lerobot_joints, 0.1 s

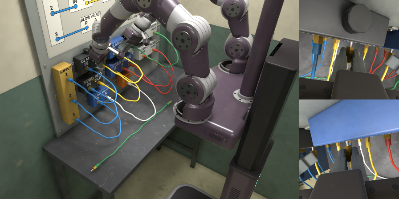R joints -12 17 32 86 61 26 -35, 545 -2 1128, 40 47 -79, 1 -86 -51, 13. L joints 2 14 31 90 47 28 -35, 544 127 1130, 41 -33 -85, 1 -93 37, 13. Torso joints 820. Base. Camera -219 857 1693, 45 -67 -59, -81 -58 3
{"right_j1.pos": -11.6, "right_j2.pos": 17.2, "right_j3.pos": 32.0, "right_j4.pos": 86.0, "right_j5.pos": 60.9, "right_j6.pos": 25.8, "right_j7.pos": -34.5, "right_grip.pos": 14, "left_j1.pos": 1.6, "left_j2.pos": 14.1, "left_j3.pos": 30.6, "left_j4.pos": 89.8, "left_j5.pos": 46.5, "left_j6.pos": 27.8, "left_j7.pos": -34.6, "left_grip.pos": 14, "t1.pos": 819.7, "forward.pos": 0.0, "left.pos": 0.0, "turn_left.pos": 0.0}

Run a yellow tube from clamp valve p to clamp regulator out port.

{"right_j1.pos": -11.6, "right_j2.pos": 18.4, "right_j3.pos": 31.3, "right_j4.pos": 85.0, "right_j5.pos": 60.3, "right_j6.pos": 25.7, "right_j7.pos": -33.7, "right_grip.pos": 0, "left_j1.pos": 1.5, "left_j2.pos": 15.2, "left_j3.pos": 30.0, "left_j4.pos": 88.9, "left_j5.pos": 46.0, "left_j6.pos": 28.0, "left_j7.pos": -33.9, "left_grip.pos": 0, "t1.pos": 819.6, "forward.pos": 0.2, "left.pos": 0.0, "turn_left.pos": 0.0}
